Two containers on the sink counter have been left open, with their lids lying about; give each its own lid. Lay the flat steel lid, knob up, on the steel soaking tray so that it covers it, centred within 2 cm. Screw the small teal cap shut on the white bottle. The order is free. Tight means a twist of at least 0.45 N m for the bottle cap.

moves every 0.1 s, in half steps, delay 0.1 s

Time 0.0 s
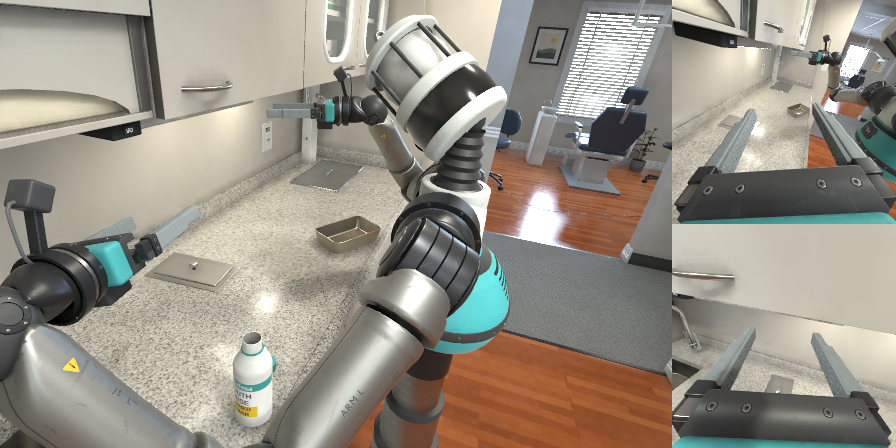C526 R463541482400507500501502600080e561588502 L447554365513506599595471489080e487598306

hold
R500504500 L500504500
R500516500e500516500 L500516500e500516500
R500530500e499532502 L500532500e500532500
R500544500e500544500 L500544500e500542500
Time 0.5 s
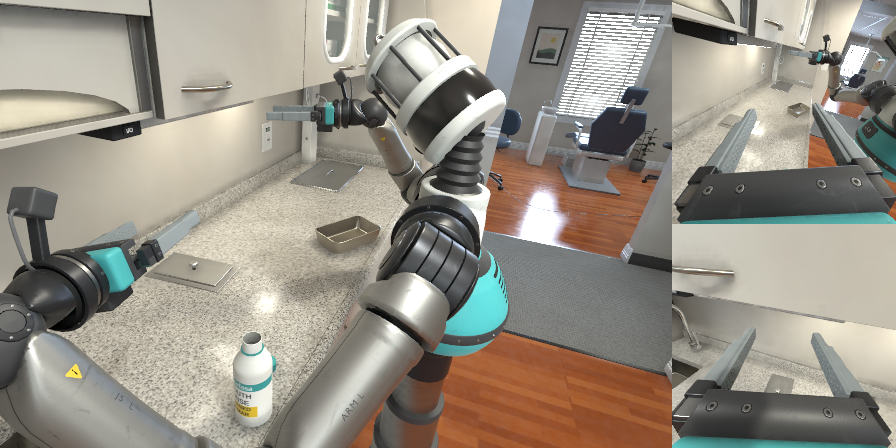C526 R463544482400507500501502600080e561592502 L447558365513506599595471489080e488602306

R500552500e504552495 L500550500e504548501
R500550500e504550495 L500550500e503546503
R500540500e500538500 L500540500e500538500
R500538500e500538500 L500538500e498538499
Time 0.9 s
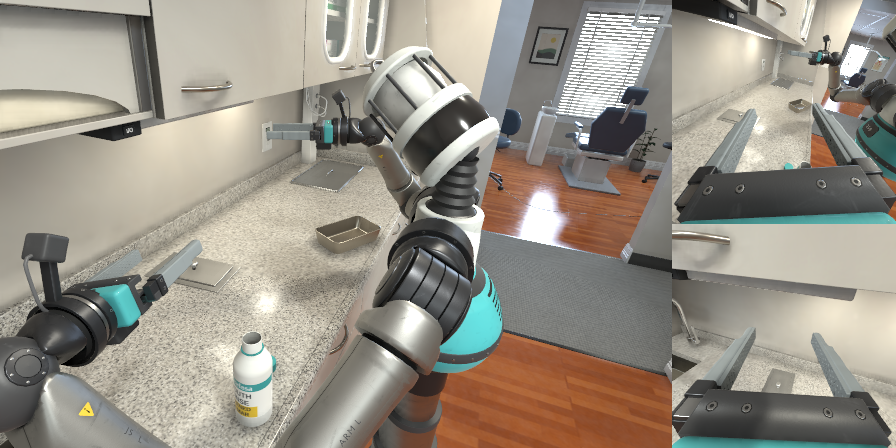C526 R463555482400507500501502600080e562602501 L447568365513506599595471489080e488612306

R500540500e500540500 L500540500e500540500
R500540500e500540500 L500540500e500540500
R500538500e499538502 L500538500e498538499
R500536500e497536503 L500536500e498538499
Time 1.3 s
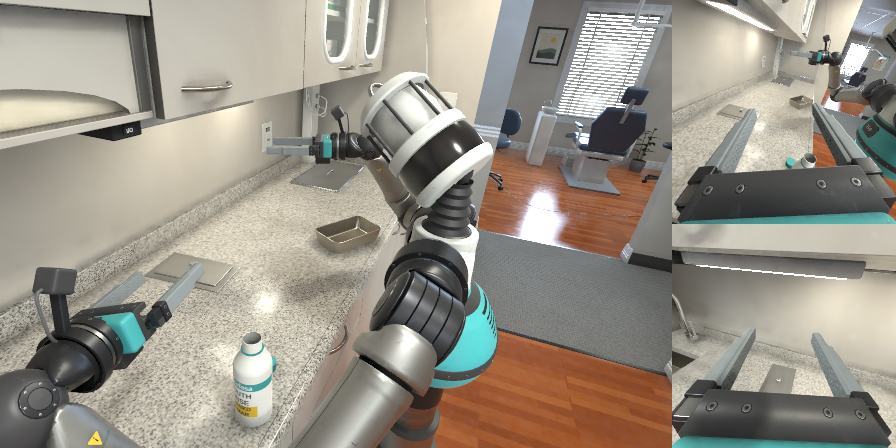C526 R463564482400507500501502600080e562611501 L447577365513506599595471489080e488620306

R500528500e498528506 L500528500e494534498
R500514500e496514505 L500514500
R500504500
hold
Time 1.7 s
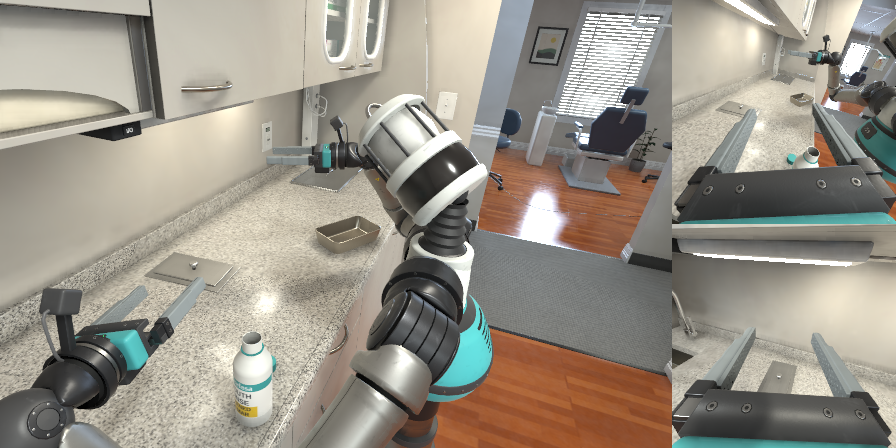C526 R463567482400507500501502600080e561615502 L447581365513506599595471489080e487625306

L500502500
hold
R500500500500500500470
R494508500498500496500
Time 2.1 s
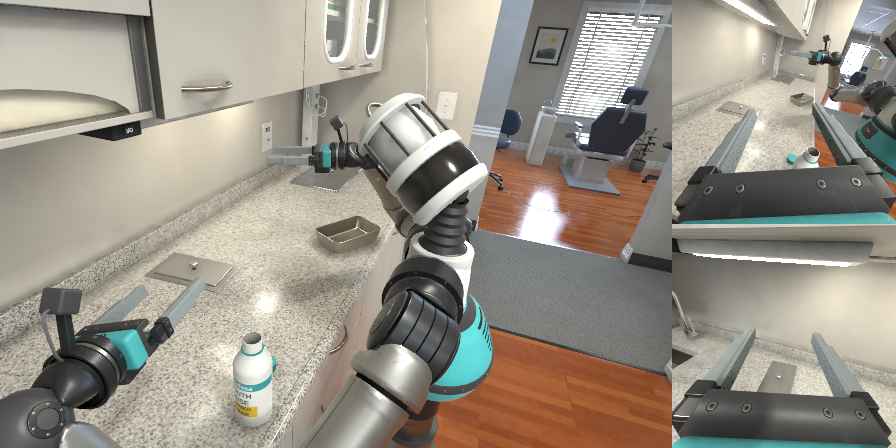C526 R463567482400507500501502600074e561615502 L447581365513506599595471489080e487625306

R487518500493502489500
R476532498488504480500
R464546499483508470500
R456560500481510460500
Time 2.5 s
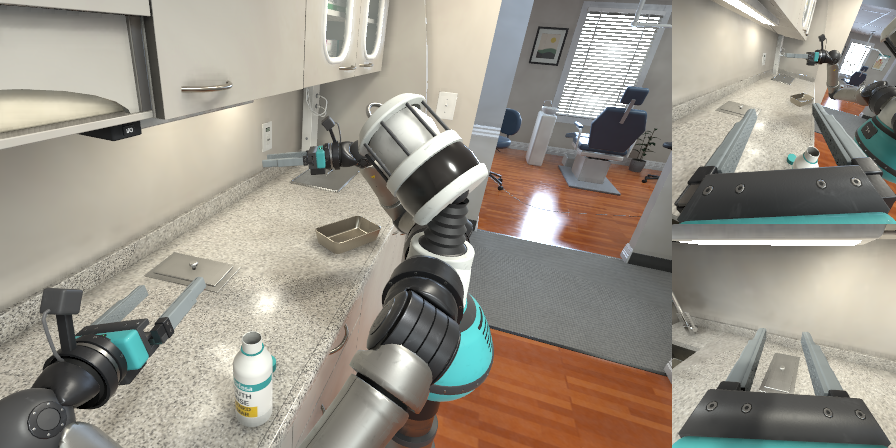C526 R458574482403522503505510599050e556610504 L447581365513506599595471489080e487625306

R452568499478510455500
R449570496479512454500
R450570494483514455500
R451568496488514458500
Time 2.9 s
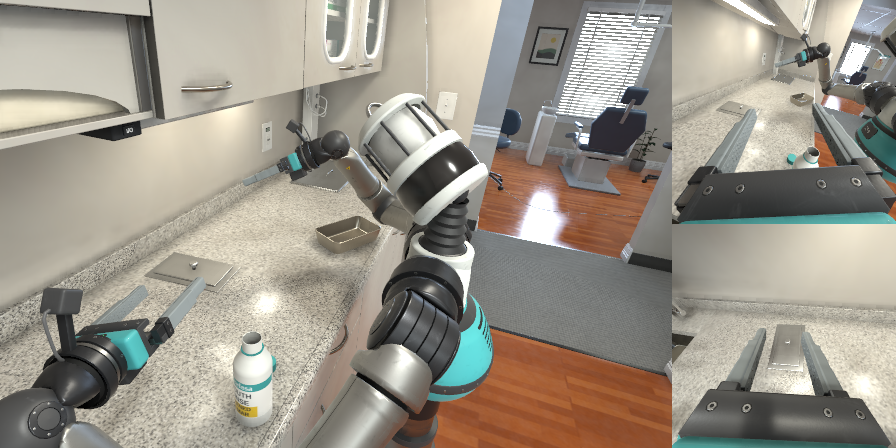C526 R447589482416555505519520596050e538605502 L447581365513506599595471489080e487625306

R452568499490516463500
R453568497493518465500
R453566494496520468500
R453564494498522472500
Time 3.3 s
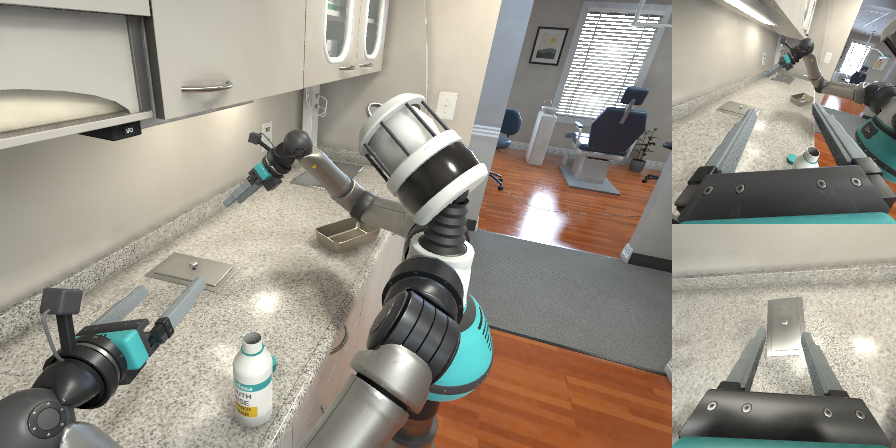C526 R436604481436576511537518591050e522603495 L447581365513506599595471489080e487625306

R454564495501524474500
R454566495502526478500
R454564493504528483500e452490457
R454562495506530487500e454486456
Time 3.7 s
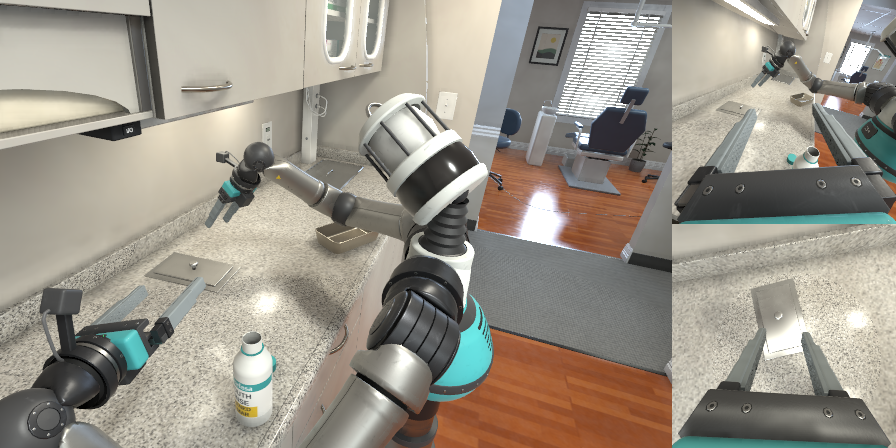C526 R426619480453585523557509582050e510601485 L447581365513506599595471489080e487625306

R453562497506534490500e453482450
R454562495505536494500e455488444
R456560497507536498500e455486439
R463556503506534500500e459484440
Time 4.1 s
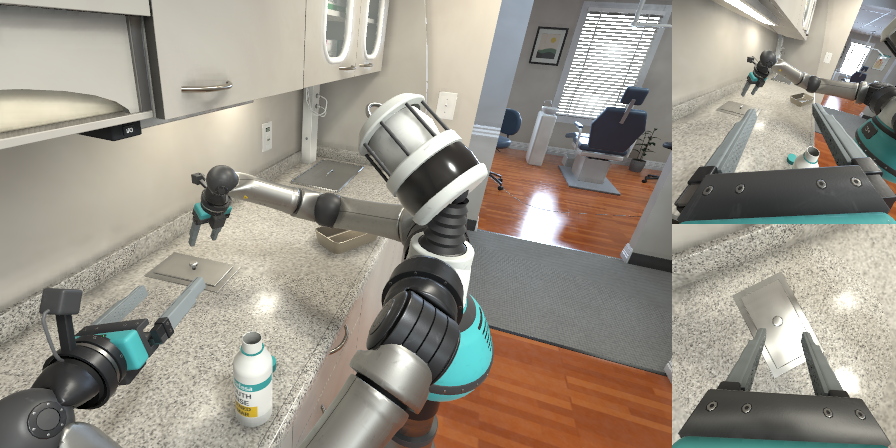C526 R416632479467586538577501564050e500597472 L447581365513506599595471489080e487625306

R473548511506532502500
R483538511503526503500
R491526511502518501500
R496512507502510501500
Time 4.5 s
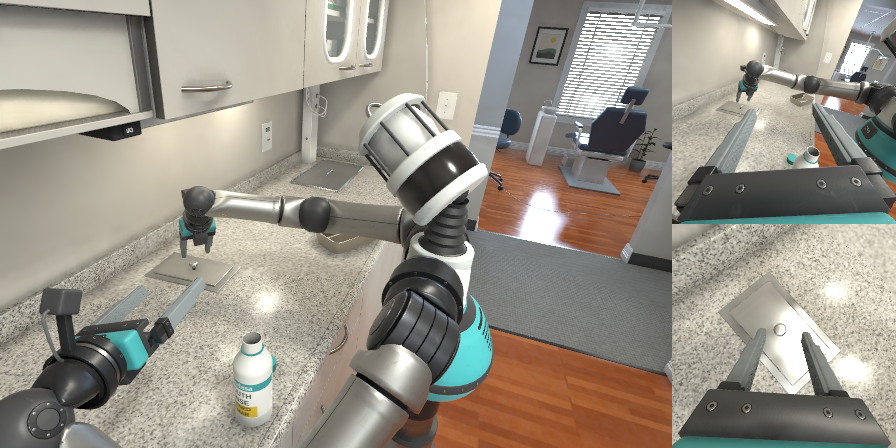C526 R412640482475585547588499547050e494596461 L447581365513506599595471489080e487625306

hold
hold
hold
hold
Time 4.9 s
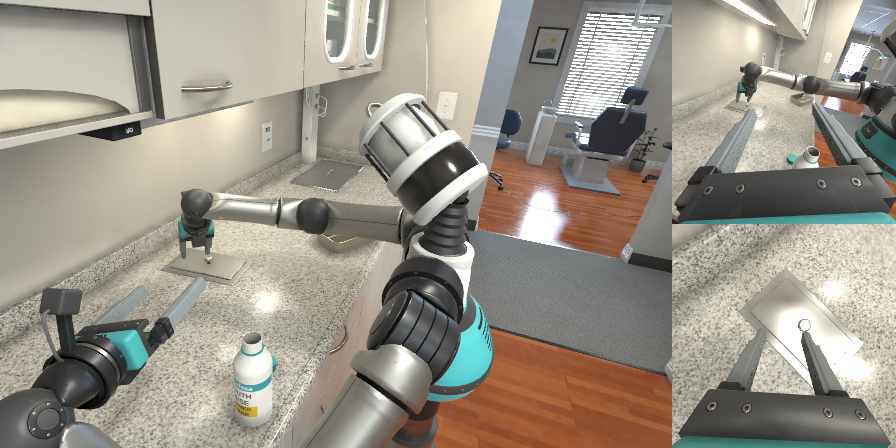C526 R412641482476585548589500546050e494596461 L447581365513506599595471489080e487625306

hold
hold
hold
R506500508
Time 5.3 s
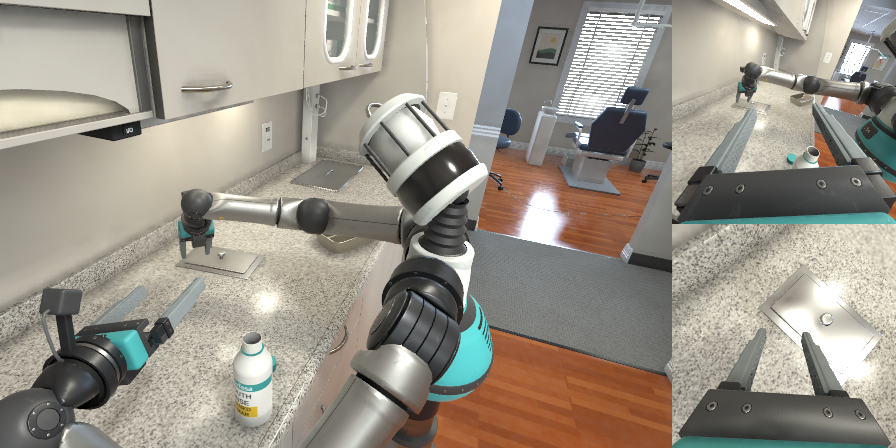C526 R412641482476585547589500546050e494596461 L447581365513506599595471489080e487625306

R517498517500502500500
R529496527500504500500
R540494533500504500500
R546494539500506500500
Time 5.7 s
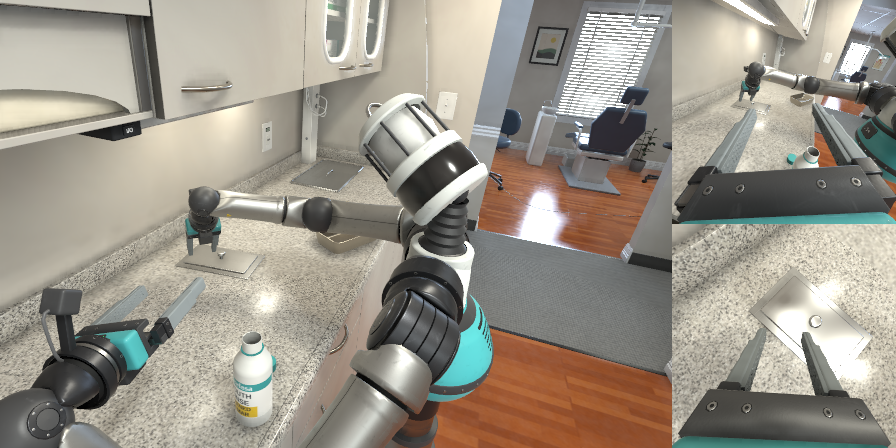C526 R418640487477584548590500544050e498598470 L447581365513506599595471489080e487625306

R546496539500506500500
R535504532498506499500
R522512526498506499500
R509514518
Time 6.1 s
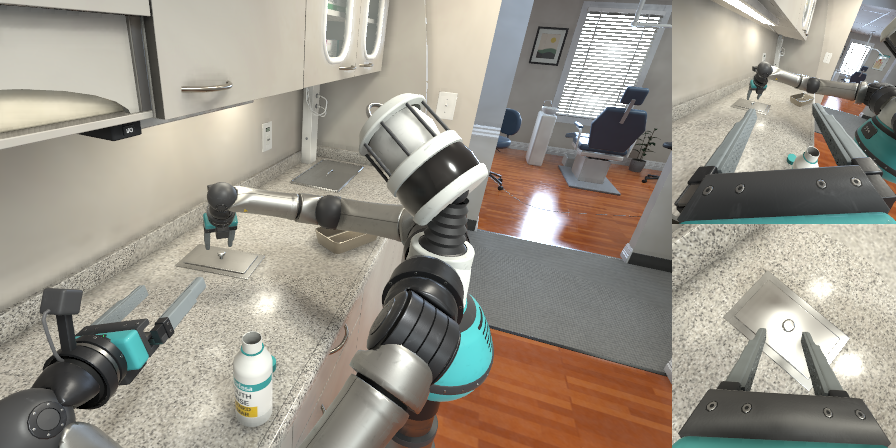C526 R426640495479585549592500540050e504600478 L447581365513506599595471489080e487625306

R501514511500502500500
R499510507
R499504502
hold
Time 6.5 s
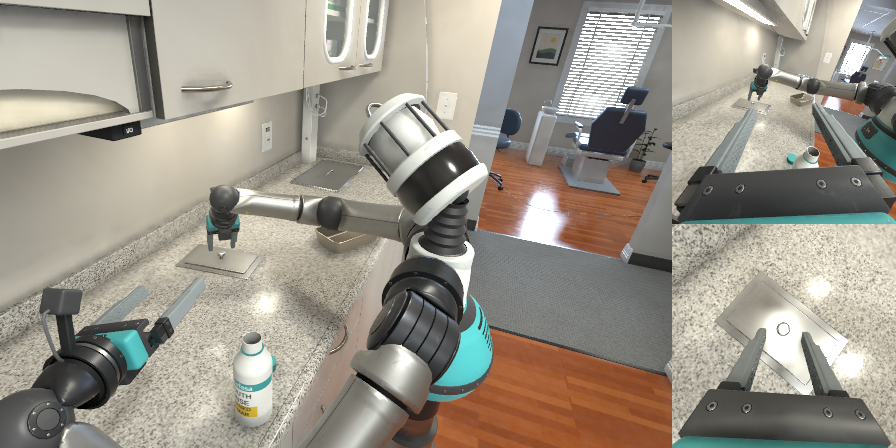C526 R426643496479585549592500539050e504601478 L447581365513506599595471489080e487625306

hold
R499506502500500500494
R496514505
R495524509
R494530513
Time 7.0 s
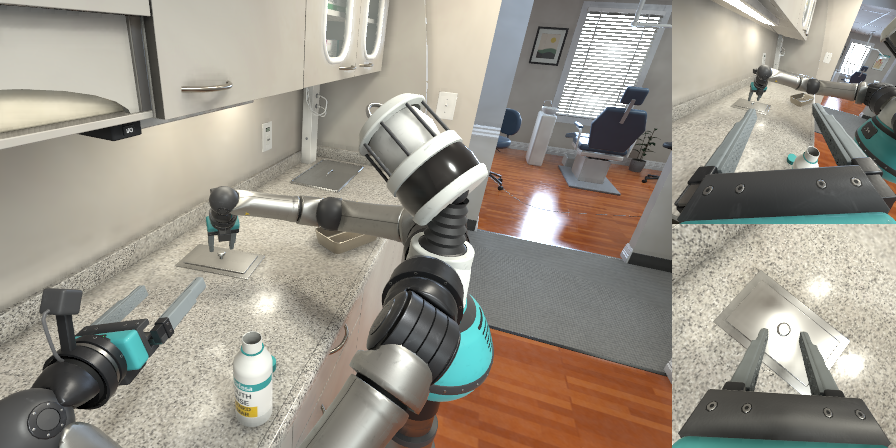C526 R425645497479585549592500539044e504602478 L447581365513506599595471489080e487625306

R493532515
R493528515
R497520510
R498512506
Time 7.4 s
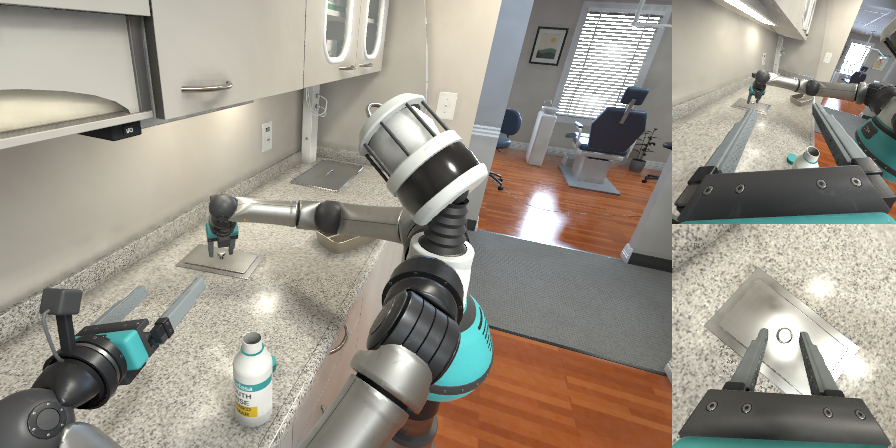C526 R424651500480585549592500539044e504604476 L447581365513506599595471489080e487625306

R499506504
hold
hold
R500500500500500500460
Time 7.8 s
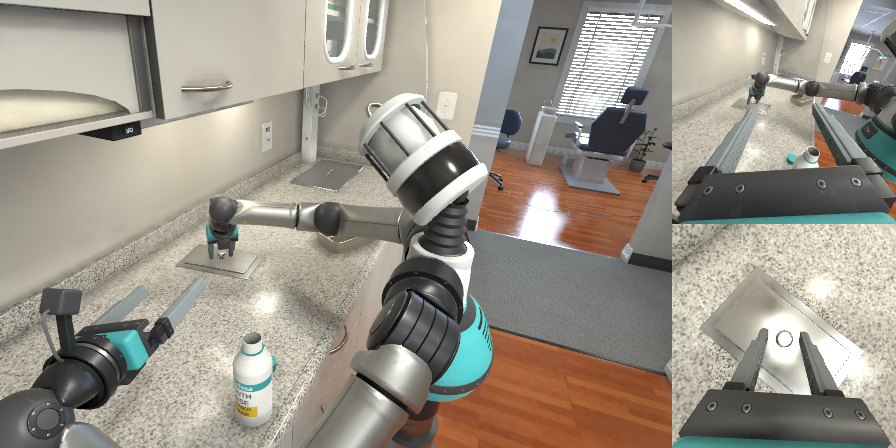C526 R424652501479585549592500539044e504604476 L447581365513506599595471489080e487625306

R500500500500500500460
R500500500500500500460
R500500500500500500466
hold
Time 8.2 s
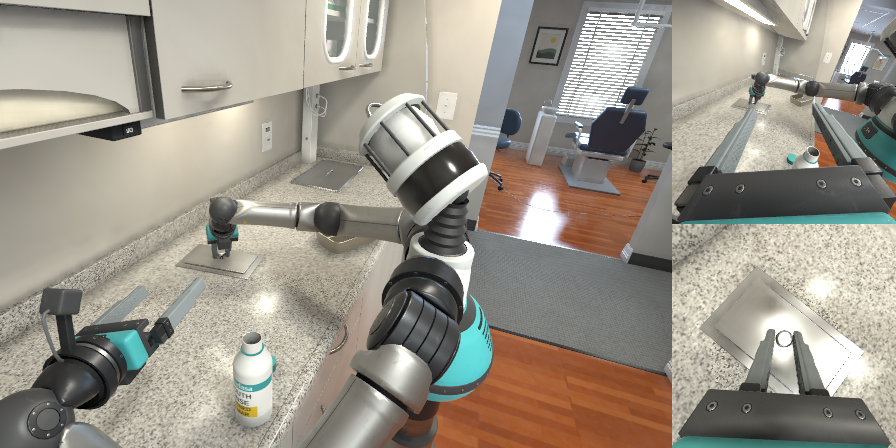C526 R424652501479585549592500539023e504604476 L447581365513506599595471489080e487625306

hold
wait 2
R500490500
R502478501
R510460506500496500500
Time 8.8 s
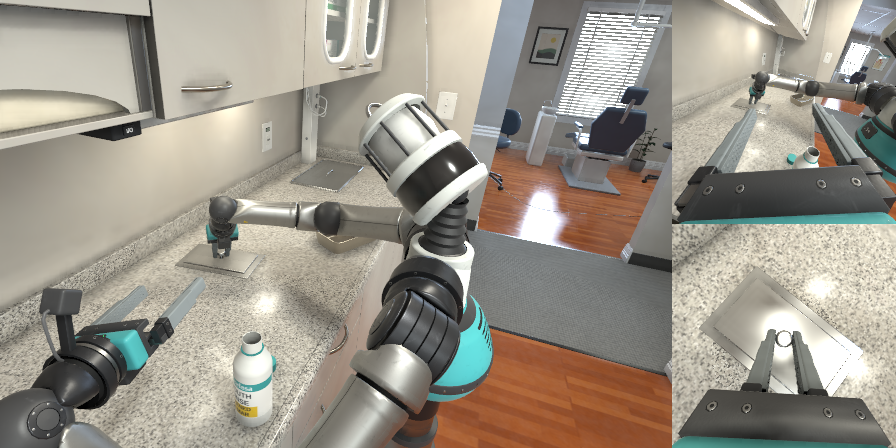C526 R424650501479585549592500539023e504603477 L447581365513506599595471489080e487625306

R522444511500492500500
R536426517500488500500
R546416523500484500500
R555414525500482500500
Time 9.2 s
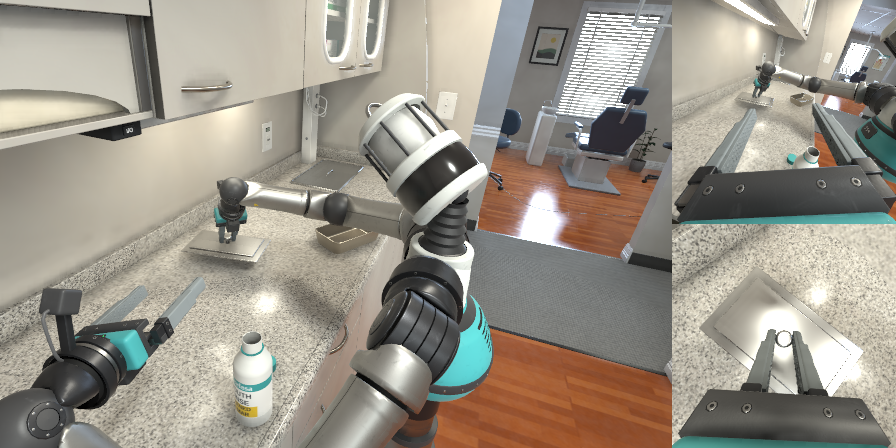C526 R431635504475585547588500547023e512599487 L447581365513506599595471489080e487625306

R561414527500480500500
R562412529500480500500
R562416529498480499500
R566428530498480499500
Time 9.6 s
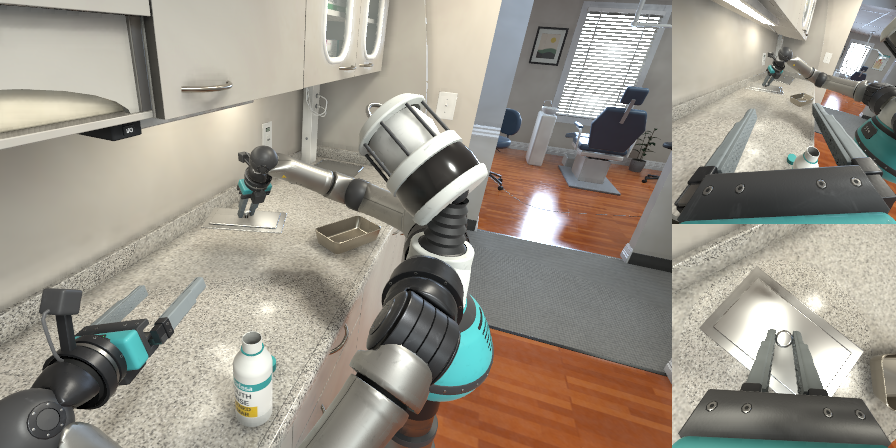C526 R445617510468585542580500560023e525592498 L447581365513506599595471489080e487625306

R574446533500480500500
R584464540500480500500
R592482543500480500500
R595492543500480500500
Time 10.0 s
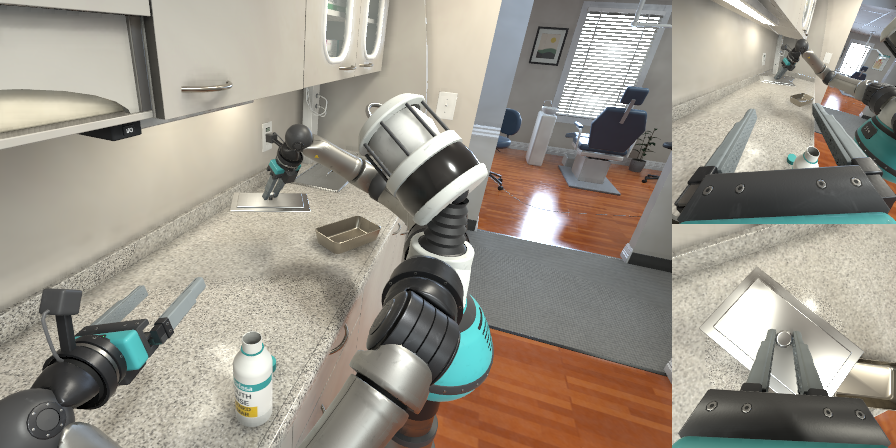C526 R463609519462585537570500572023e544590506 L447581365513506599595471489080e487625306

R599498544500478500500
R599498544500478500500
R599498544500480500500
R599498544500480500500
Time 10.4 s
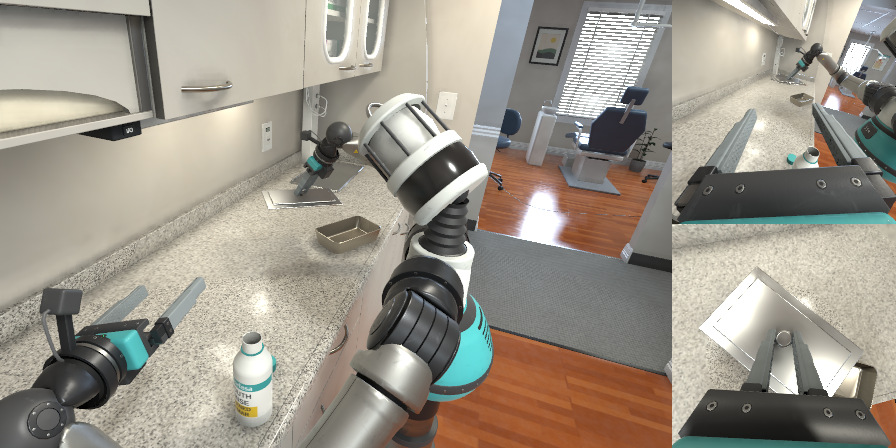C526 R484609528456585530557500582023e572586507 L447581365513506599595471489080e487625306

R599500544500480500500
R593510542501480498500
R586524538501480498500e581474463
R572546532501480498500
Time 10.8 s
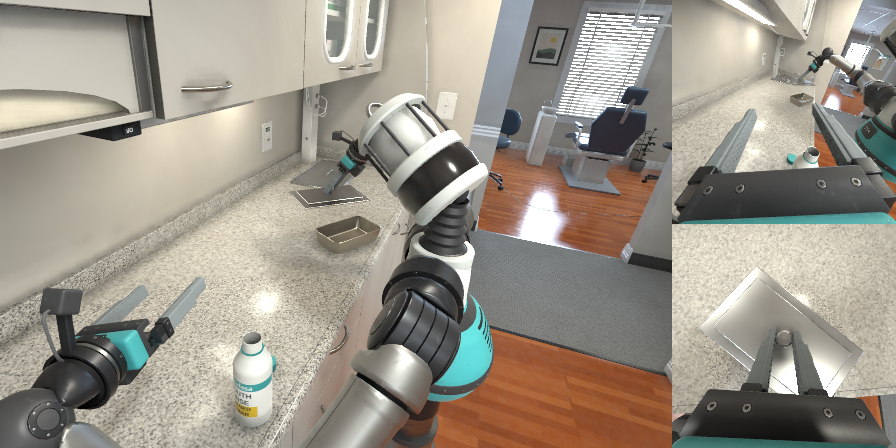C526 R505611537452585523543500590023e594578500 L447581365513506599595471489080e487625306

R561566527500480500500
R552576522501482498500
R541572519501484498500
R528556513501488498500
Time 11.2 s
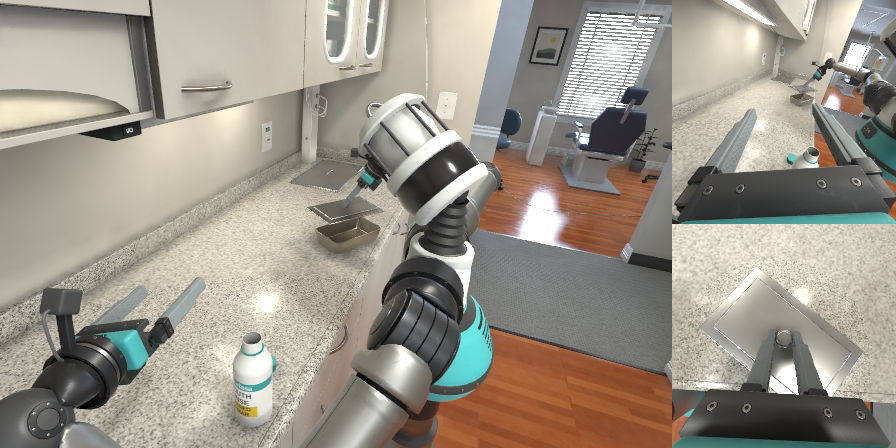C526 R516627542449585516530500595023e603577494 L447581365513506599595471489080e487625306

R518536507500492500500
R509516502
hold
hold
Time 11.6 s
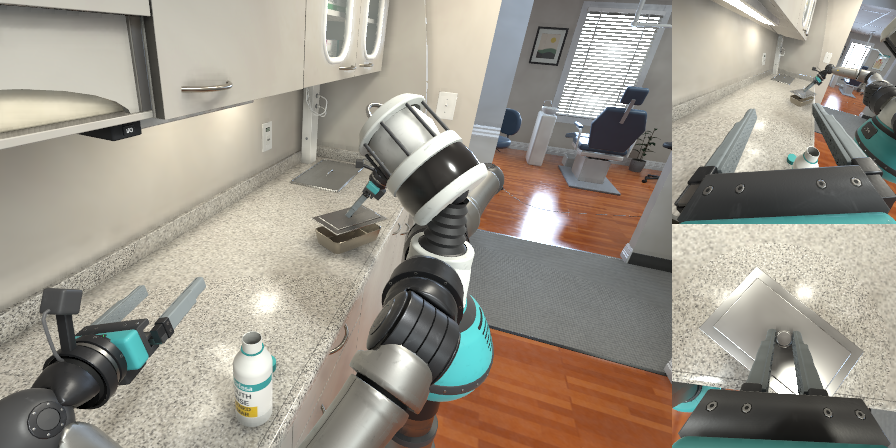C526 R519632543449585514527500596023e603577494 L447581365513506599595471489080e487625306

R500506500
R500514500
R500522500
R500528500500498500500
R499526502
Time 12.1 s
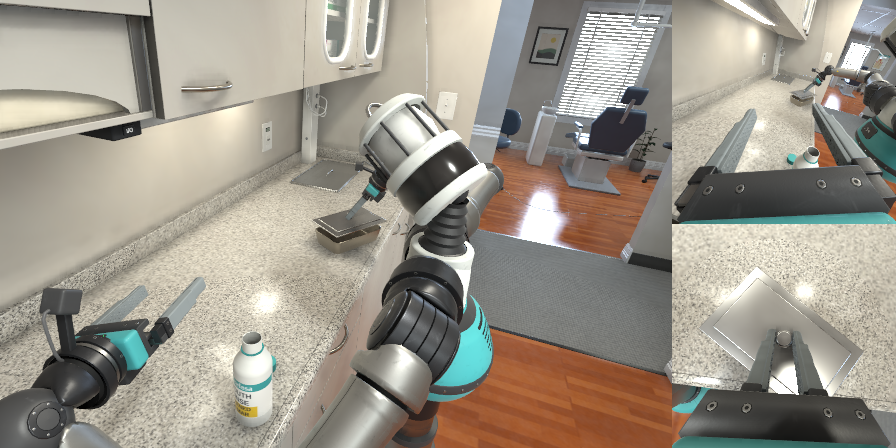C526 R519636543449585514527500596023e603577494 L447581365513506599595471489080e487625306

R502522501
R500512500
R500506500500500500522
R500504500
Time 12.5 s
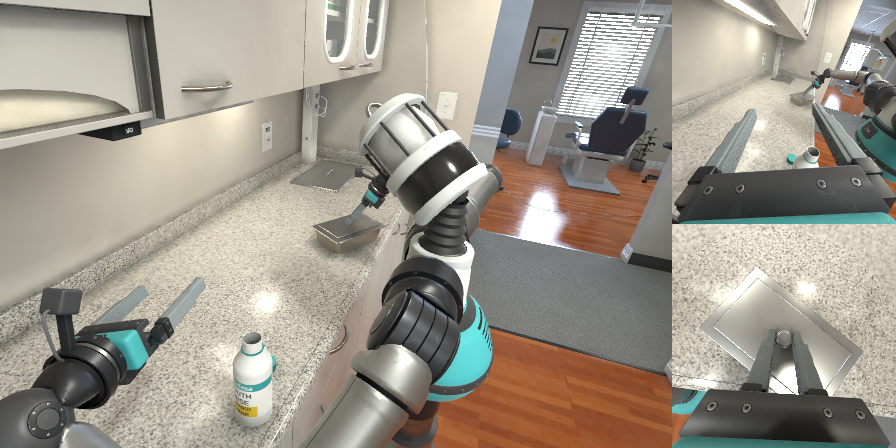C526 R519640543449585514526500597023e603578495 L447581365513506599595471489080e487625306

hold
hold
hold
hold
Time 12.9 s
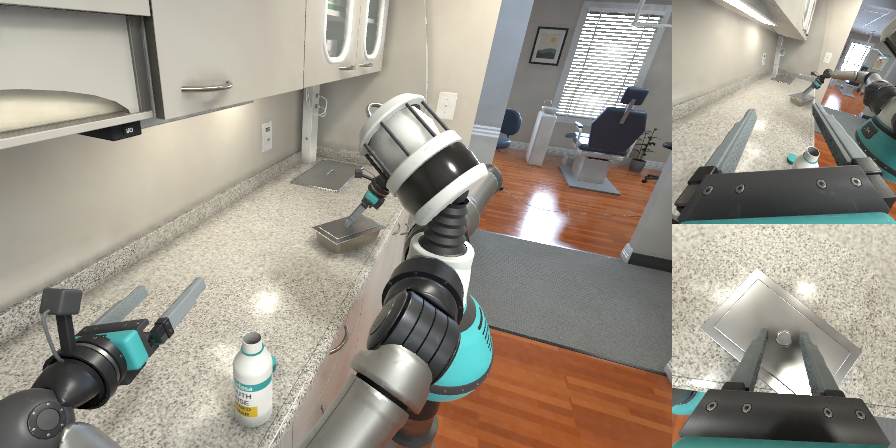C526 R519640543449585514526500597045e603578495 L447581365513506599595471489080e487625306

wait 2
R503488500 L507510495497498503500
R505476497 L515522492495496506500
R507462488503496500500 L528540485490494512500
R507454480504488498515e515498489 L537556481486492517500
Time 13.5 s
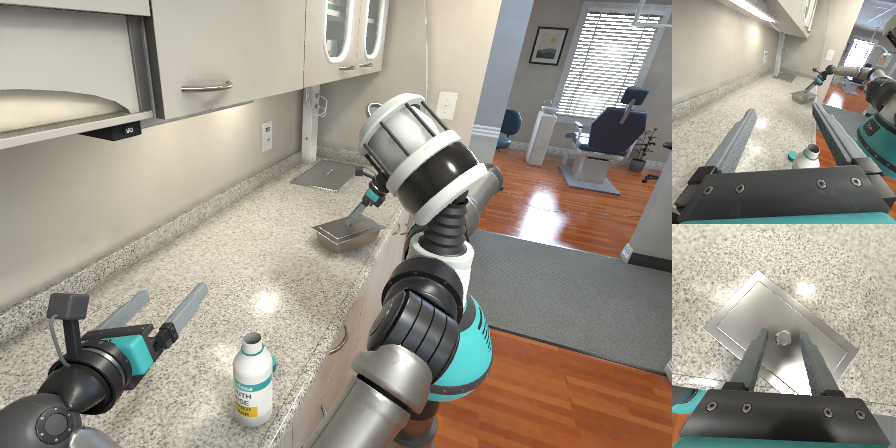C526 R519637543449585514526500597045e604577493 L450584363510509599596474492080e492628305

R497456461508474499500e513502490 L545568480483490517500
R479464441514462499500e513502490 L547576485483488517500e575542495
R466476422521450500500 L547580490483490517500e583540494
R455484410524440499500 L548582496484492516500e583540504
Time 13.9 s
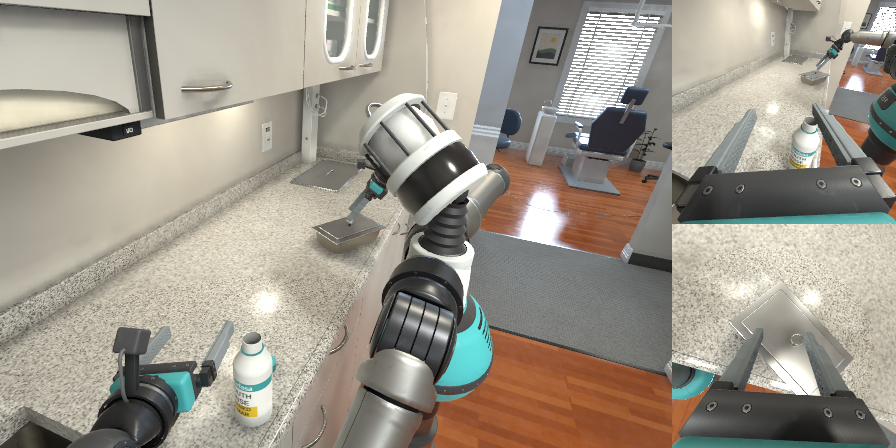C526 R517628532447584509503491600060e607577491 L459600360499522598599487504080e508637304

R451488406527438499500 L548582501484492513500e590534505
R452490405527438499500 L546580505487494510500e592530512
R452488405528438500500 L544574503488494508500e585524517
R452490405528440500500 L539566504491496505500e583512510
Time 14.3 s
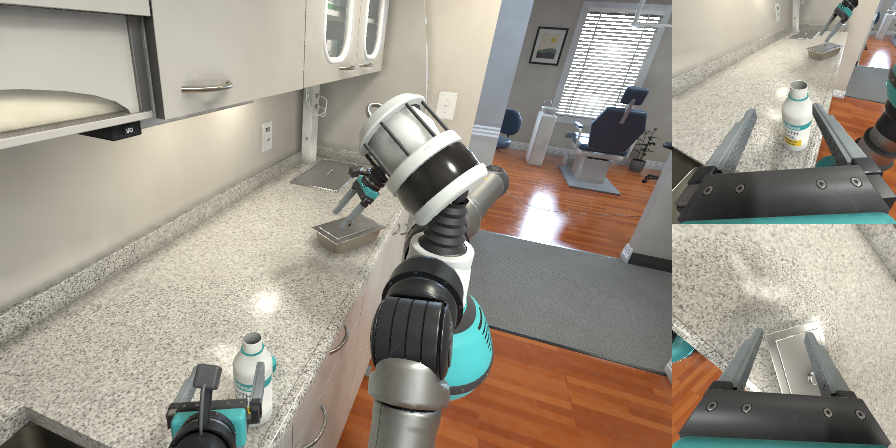C526 R507625512445583501458471586060e605578493 L470618360491532594599497511080e528645307

R452490405527442499500 L529548503492498504500e561502505
R452490405527444499500 L518530500
R452490405528446498500 L507516501
R453490406528448498500
